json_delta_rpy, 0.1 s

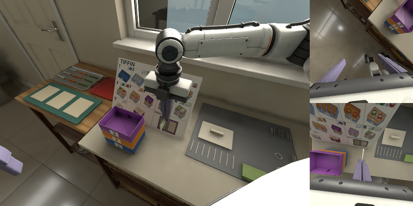R 428 -204 201, 3 -5 -100, -76 -65 1, 2. L 362 251 295, 0 0 -100, 0 -100 0, 128. Base. Head -24 44. Camera 145 -33 585, 66 -29 -70, -41 -91 0

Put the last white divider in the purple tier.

{"right": {"position": {"x": 11.7, "y": 20.0, "z": 1.0}, "grip": 0.00}}
